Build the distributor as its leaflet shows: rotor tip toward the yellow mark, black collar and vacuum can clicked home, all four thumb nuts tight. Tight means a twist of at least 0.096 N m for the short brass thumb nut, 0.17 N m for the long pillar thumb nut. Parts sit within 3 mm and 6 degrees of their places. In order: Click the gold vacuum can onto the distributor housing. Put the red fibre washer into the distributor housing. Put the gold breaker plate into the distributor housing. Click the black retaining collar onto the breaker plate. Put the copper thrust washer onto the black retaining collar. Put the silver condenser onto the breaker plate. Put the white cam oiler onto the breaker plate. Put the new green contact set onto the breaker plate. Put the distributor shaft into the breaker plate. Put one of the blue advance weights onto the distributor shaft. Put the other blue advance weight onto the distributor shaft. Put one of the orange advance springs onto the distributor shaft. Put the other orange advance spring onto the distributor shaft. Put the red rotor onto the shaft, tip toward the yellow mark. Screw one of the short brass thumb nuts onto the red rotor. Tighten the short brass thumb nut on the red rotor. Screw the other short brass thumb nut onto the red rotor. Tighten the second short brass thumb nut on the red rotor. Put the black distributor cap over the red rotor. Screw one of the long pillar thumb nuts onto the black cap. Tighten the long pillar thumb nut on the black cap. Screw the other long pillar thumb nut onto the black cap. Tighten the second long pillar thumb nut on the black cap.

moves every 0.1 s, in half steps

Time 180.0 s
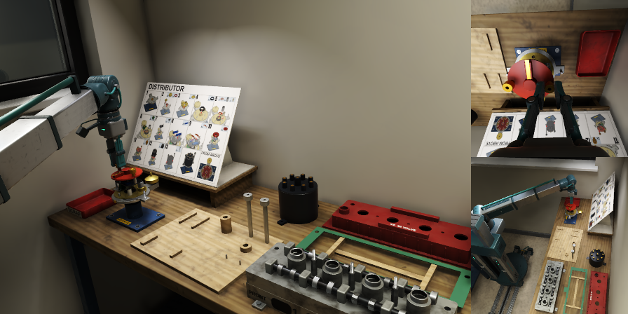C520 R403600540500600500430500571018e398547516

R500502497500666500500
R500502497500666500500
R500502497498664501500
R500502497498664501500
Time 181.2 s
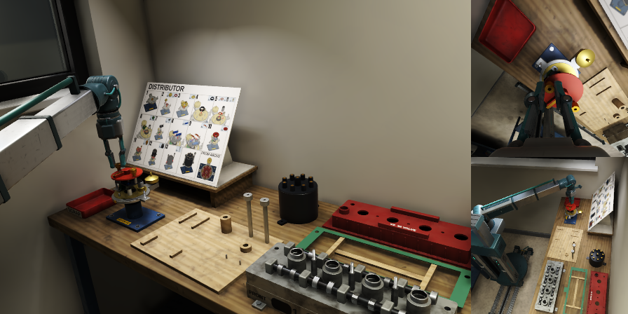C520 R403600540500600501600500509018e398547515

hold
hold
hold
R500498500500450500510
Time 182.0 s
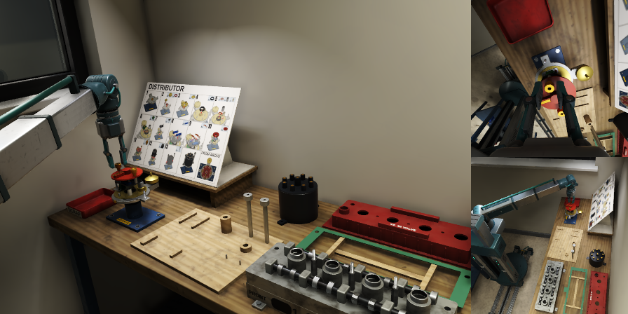C520 R403599539500600500579500561025e398546515

R500498500500338500500
R500500500498338501500
R500500500498338501500
R500500500500336500500
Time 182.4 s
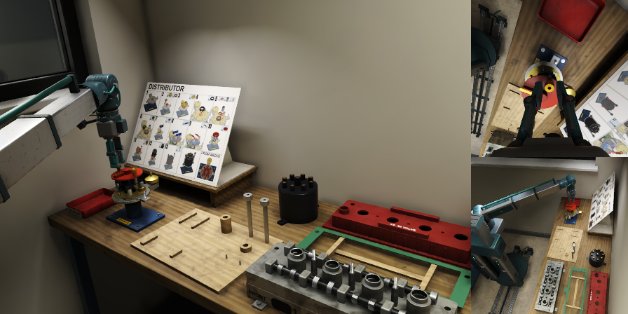C520 R403599539500600500505500600025e398546515

R500500500500336500500
R500500500500336500500
R500500500500338500500
R500500500500338500500
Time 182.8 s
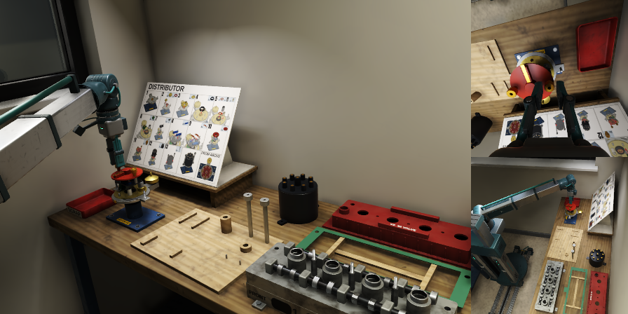C520 R403599539500600500426500568025e398546515

R500500500500338500500
R500500500500338500500
R500500500500336500500
R500500500500336500500
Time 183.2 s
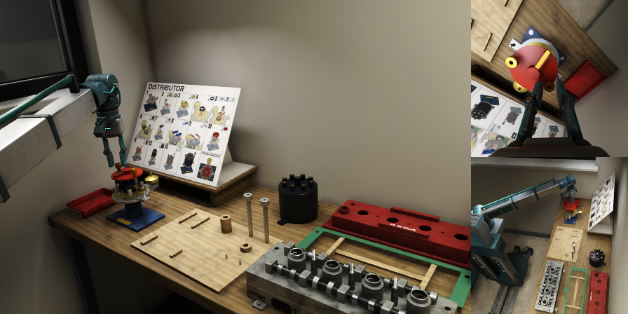C520 R403599539500600500401500488025e398546515

R500500500500336500500
R500500500500338500500
R500500500500338500500
R500500500500338500500
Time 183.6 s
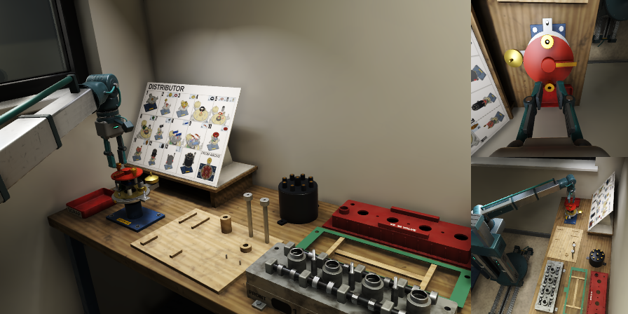C520 R403599539500600500446500416025e398546515

R500500500500338500500
R500500500500336500500
R500500500500336500500
R500500500500336500500
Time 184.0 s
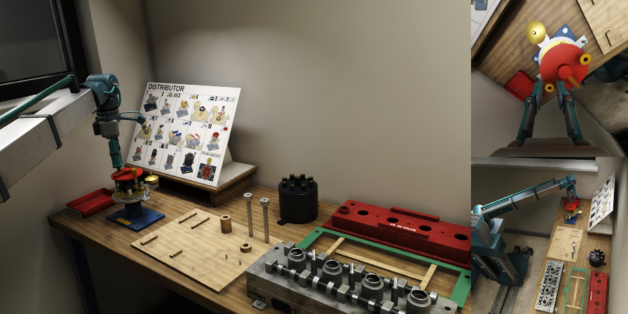C520 R403599539500600500529500404025e398546515

R500500500500344500488
R500500500500380500500
hold
R500502500500508500500
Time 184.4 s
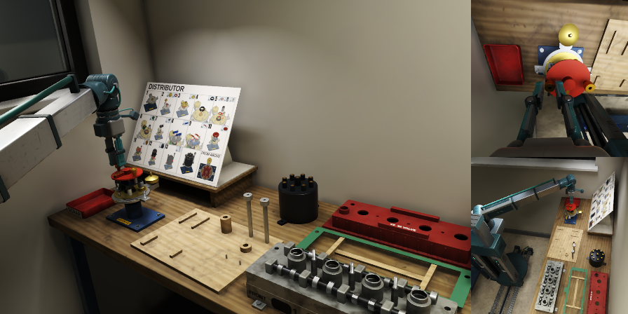C520 R403599539500600500584500446018e398546515

R500502500500578500500
R500504500500628500500
R500504500500652500494
R500506500500660500500
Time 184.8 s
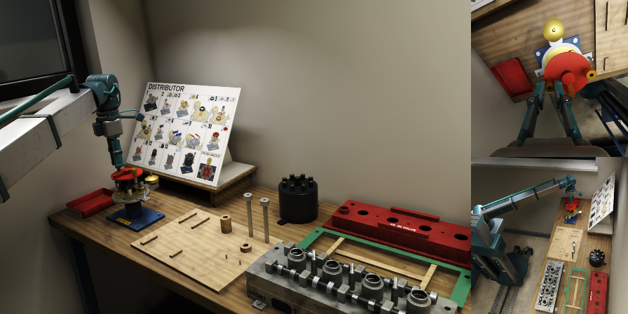C520 R403599539500600500547500412018e398546515

R500506500500664500500
R500506500500664500500
R500506500500666500500
R500506500500666500500
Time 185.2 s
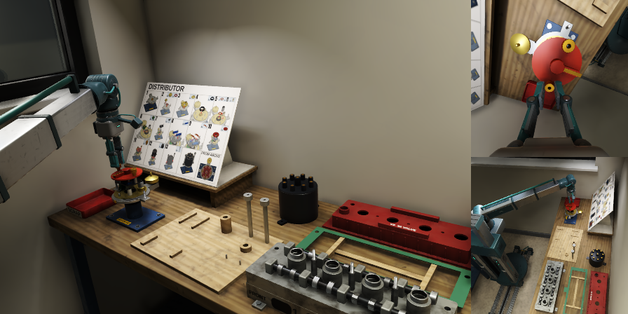C520 R403599540500600500463500407018e398546515

R502506499500666500500
R502506499500664500500
R502506499498664501500
R500506500498664501500
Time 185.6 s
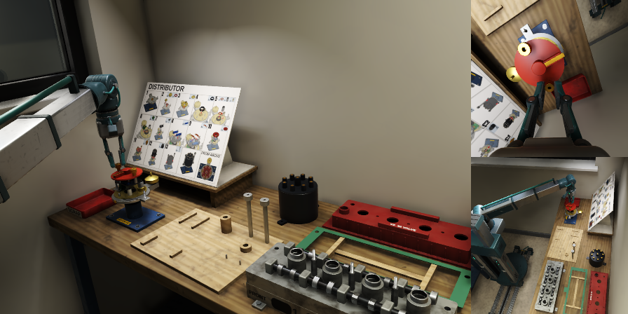C520 R403599540500600501405501470018e398546515

R500506500498666501500
R500506500498666501500
R502506499500666500500
R502506499500664500500
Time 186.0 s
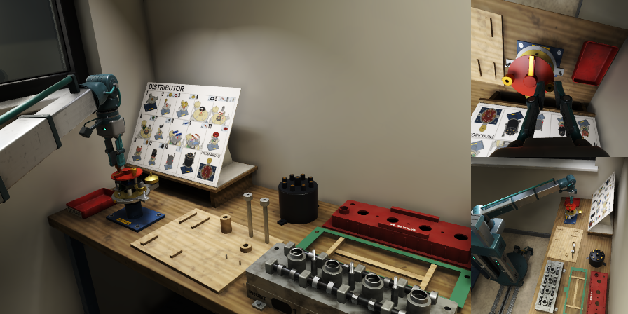C520 R403599540500600500416500555018e398546515

R502506499500664500500
R502506499500664500500
R502506499498666501500
R500504500498666501500
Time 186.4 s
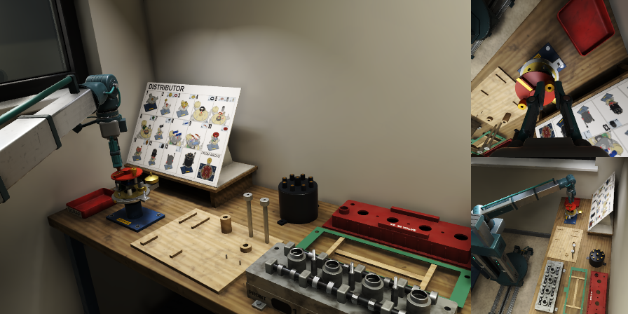C520 R403599540500600501488499599018e398546515

R500504500498666501500
R502504499500664500500
R502504499500664500500
R502504499500664500500
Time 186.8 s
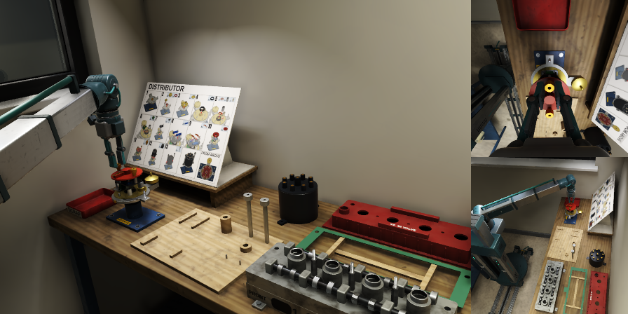C520 R403599540500600501569500572018e398546515

R502504499498658501500
R500504500498616501500
R500504500498570501500
hold
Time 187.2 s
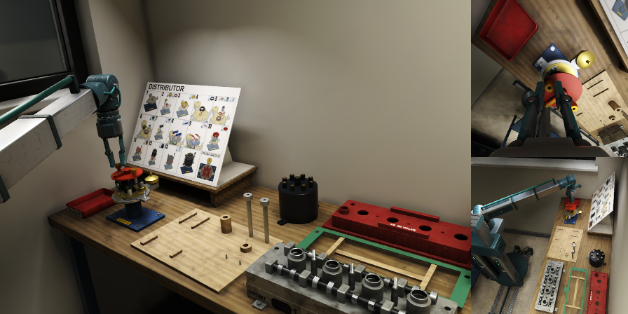C520 R403599540500600500599500512018e398546515

hold
hold
hold
R500502500500450500510
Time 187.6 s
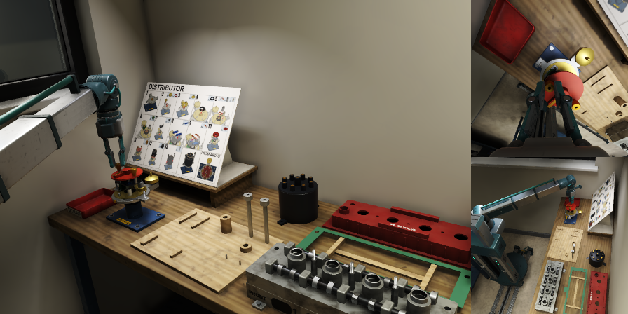C520 R403599540500600500600500507018e398546515

R500500500500402500507
R500500500500362500500
R500500500500344500500
R500498500500340500500
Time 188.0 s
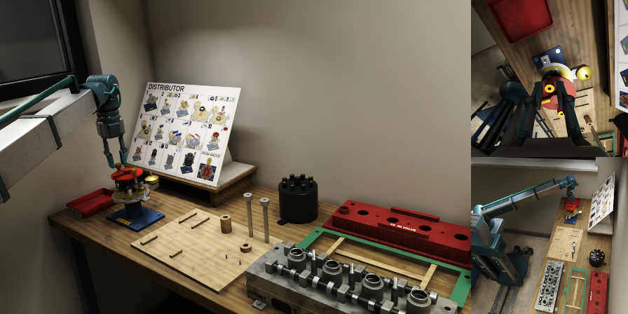C520 R403599540500600500579500561025e398546515

R500500500500338500500
R500500500500338500500
R500500500500336500500
R500500500500336500500
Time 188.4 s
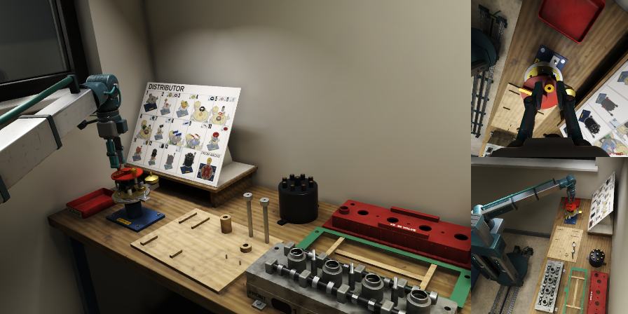C520 R403599540500600500505500600025e398546515

R500500500500336500500
R500500500500338500500
R500500500500338500500
R500500500500338500500
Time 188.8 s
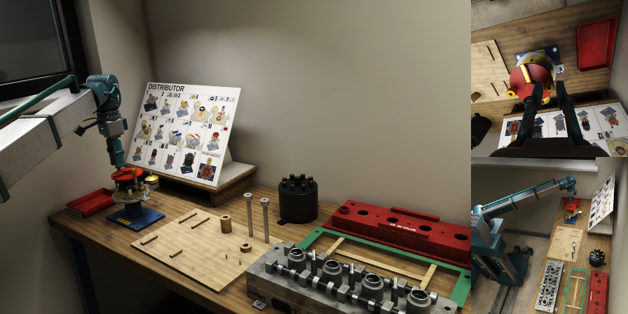C520 R403599540500600500427500568025e398546515

R500500500500338500500
R500500500500338500500
R500500500500336500500
R500500500500336500500
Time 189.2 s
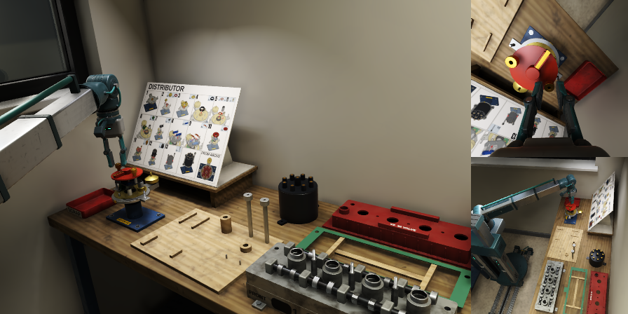C520 R403599540500600500401500488025e398546515

R500500500500336500500
R500500500500338500500
R500500500500338500500
R500500500500338500500
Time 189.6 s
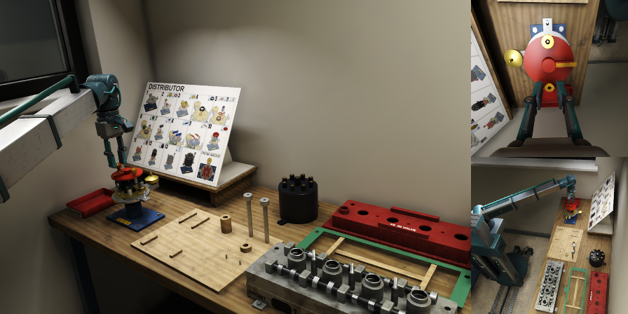C520 R403599540500600500446500416025e398546516

R500500500500338500500
R500500500500336500500
R500500500500336500500
R500500500500336500500
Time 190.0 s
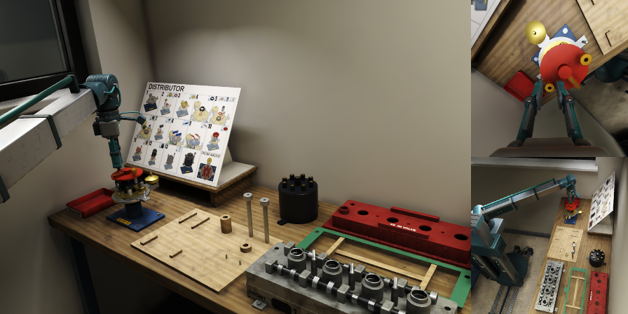C520 R403599540500600500529500404025e398546516

R500500500500344500489
R500500500500380500500
hold
R500502500500508500500
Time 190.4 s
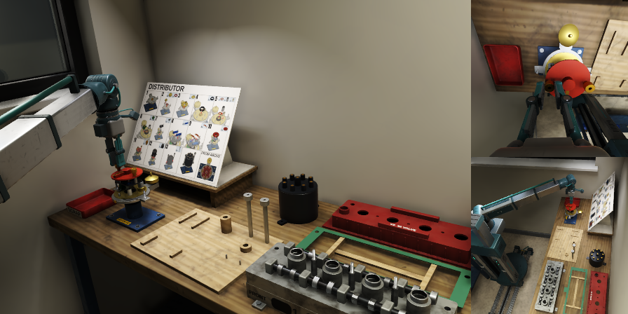C520 R403599540500600500584500446018e398546515

R500502500500578500500
R500504500500628500494
R500504500500652500500
R500506500500660500500
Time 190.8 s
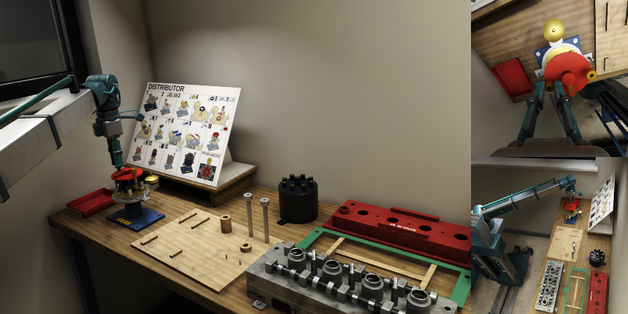C520 R403599540500600500547500412018e398546516

R500506500500664500500
R502506499500664500500
R502506499500666500500
R502506499500666500500
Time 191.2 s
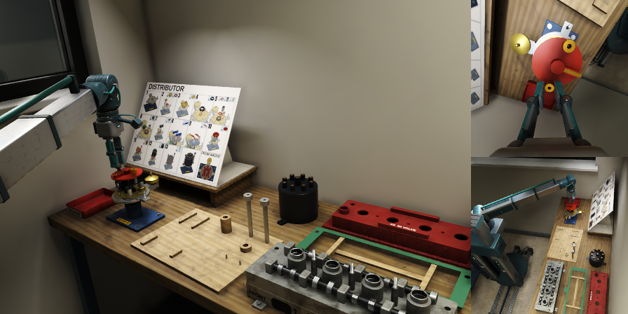C520 R403599540500600500463500407018e398546515

R502506499500666500500
R500506500500664500500
R500506500500664500500
R500506500500664500500
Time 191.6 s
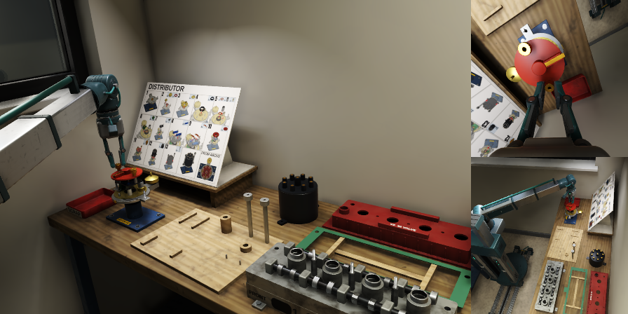C520 R403599540500600500405500470018e398546515

R502506499500666500500
R502506499498666501500
R502506499498666501500
R502506499498664501500
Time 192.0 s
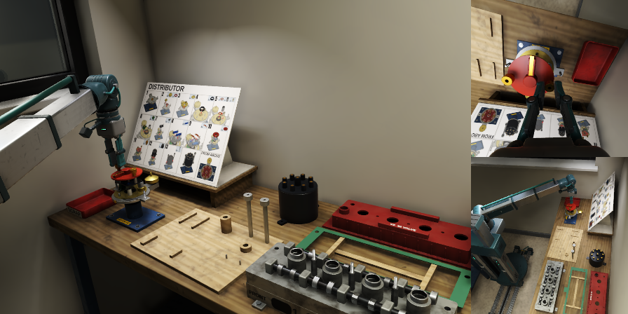C520 R403599540500600500416500554018e398546515

R502506499500664500500
R502504499500664500500
R502504499500666500500
R502504499500666500500
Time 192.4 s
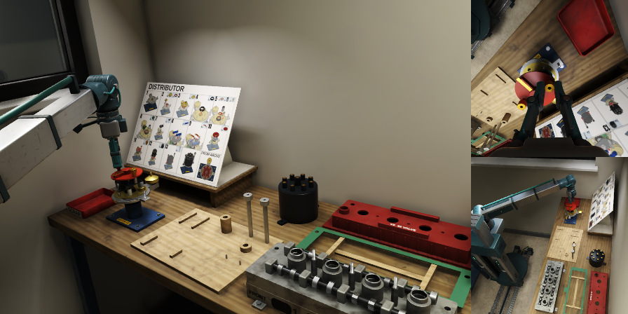C520 R403599540500600500488500599018e398546515

R502504499500666500500
R500504500500666500500
R500504500498666501500
R500504500498664501500
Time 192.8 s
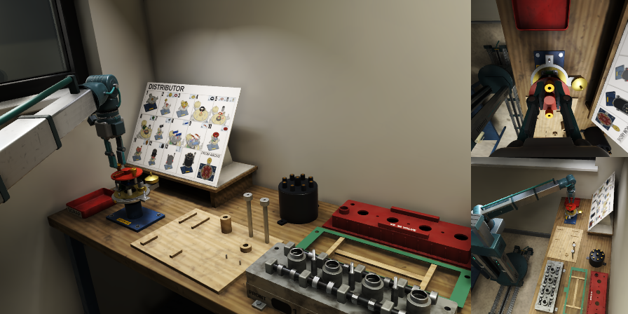C520 R403599540500600501569499572018e398546515

R500504500498656501500
R500504500500616500500
hold
R500504500500530500500
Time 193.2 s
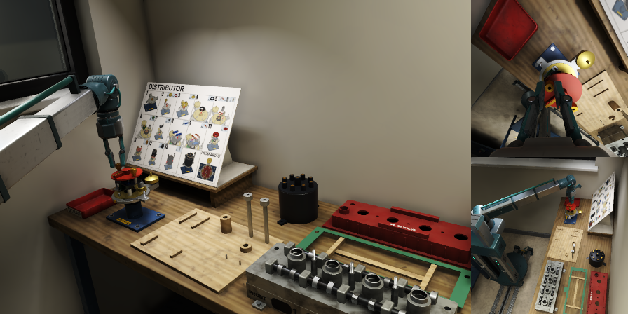C520 R403599540500600500599500512018e398546515

hold
hold
hold
R502502499500452500510
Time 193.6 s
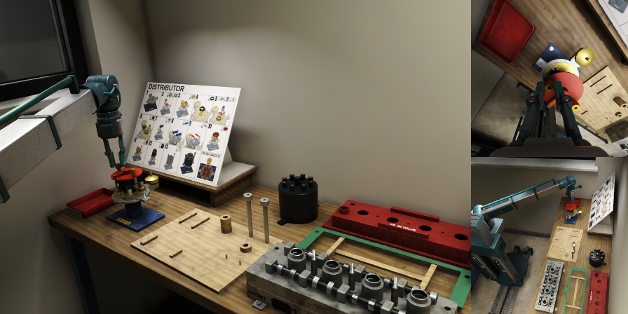C520 R403599540500600501600500507018e398546515

R502500499500404500507
R502500499500362500500
R500500500499344498500
R499498498499340498500
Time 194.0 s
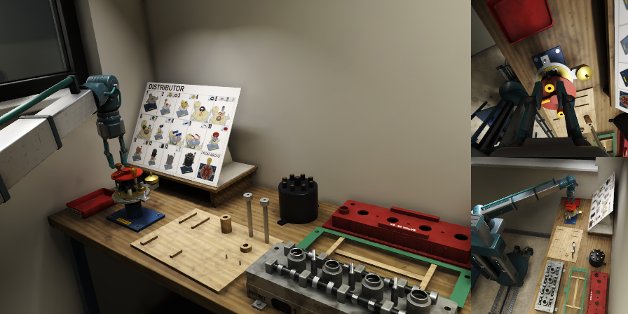C520 R403599539500600500579500561025e398546515

R500498500500338500500
R500500500500338500500
R500500500500336500500
R500500500500336500500
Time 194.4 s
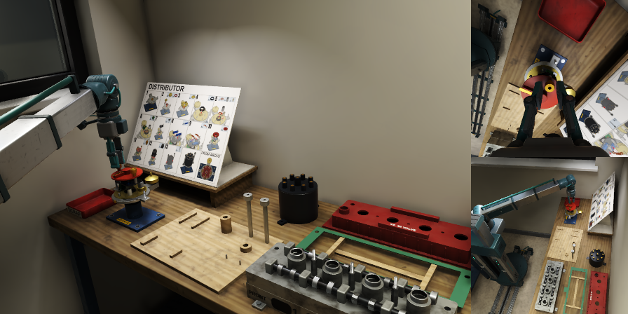C520 R403599539500600500505500600025e398546515

R500500500500336500500
R500500500500338500500
R500500500500338500500
R500500500500338500500
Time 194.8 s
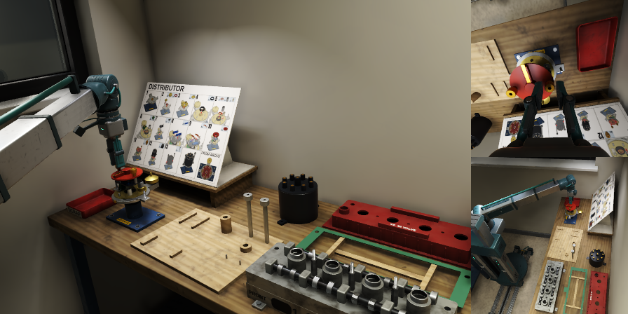C520 R403599539500600500426500568025e398546515

R500500500500338500500
R500500500500338500500
R500500500500338500500
R500500500500336500500
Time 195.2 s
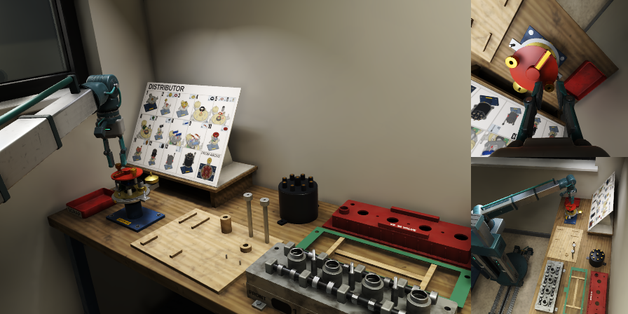C520 R403599539500600500401500488025e398546515

R500500500500336500500
R500500500500336500500
R500500500502338499500
R500500500502338499500
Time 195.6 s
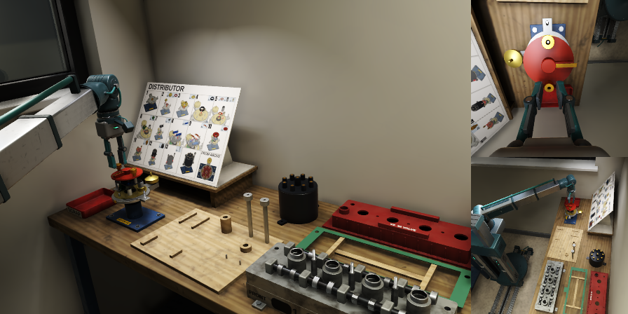C520 R403599539500600500446500416025e398546515

R500500500500338500500
R500500500500336500500
R500500500500336500500
R500500500500336500500
